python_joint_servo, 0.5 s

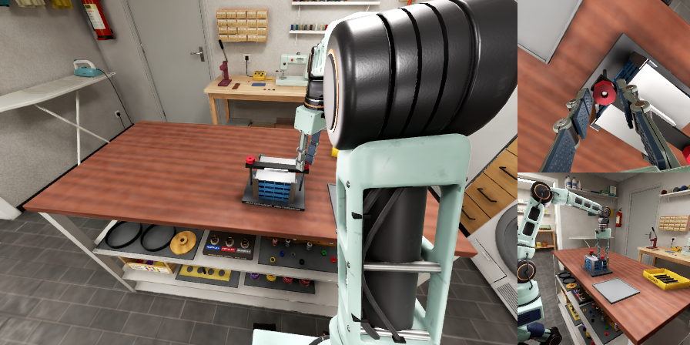R joints -32 20 -34 87 11 76 -52, 514 45 152, 1 -1 -100, -75 66 -1, 37. Torso joints 235. Base. Head 6 40. Camera 5 144 521, 76 8 -64, 11 -99 0
arm.servo_j([-0.559, 0.341, -0.602, 1.522, 0.191, 1.334, -0.907])
arm.gripper.move(0.037)
torso.move(0.235)
base.move(0.000, 0.000, 0.000)
head.move(0.106, 0.699)

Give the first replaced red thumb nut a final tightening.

arm.servo_j([-0.519, 0.329, -0.553, 1.524, 0.170, 1.339, -1.144])
arm.gripper.move(0.019)
head.move(0.104, 0.698)
